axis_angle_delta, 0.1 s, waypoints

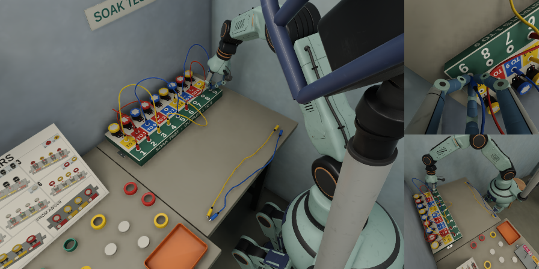R 554 -212 59, 24 21 -95, 83 46 31, 6, tips 0 -11 147, 11 6 147, -7 6 145. Base. Camera -1 489 781, 43 -49 -76, -77 -64 -3

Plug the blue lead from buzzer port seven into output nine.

position: 0.0 0.0 -0.8; rotation: -0.09 -1.00 0.01 1.7; gripper: 0.0; thumb: 0.0 1.7 -1.0; index: -2.0 -1.1 -1.3; middle: 1.6 -1.1 -1.1
base: 0.0 0.0 0.0
